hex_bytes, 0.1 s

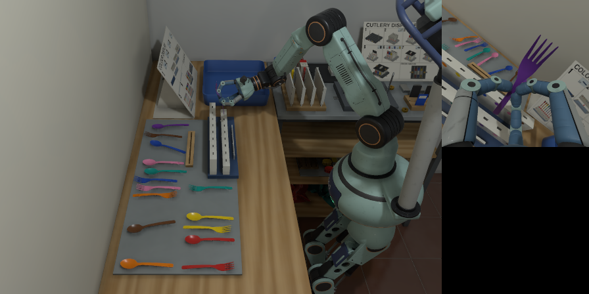R 6 917 1375, -92 31 -26, -28 -3 96, 6, tips 0 -14 132, 7 6 129, -7 6 130. Base. Camera 1973, 1 65 76, 100 -2 0

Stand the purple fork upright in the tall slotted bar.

8028278617B8871831FFF800800800800800800800800800800800800
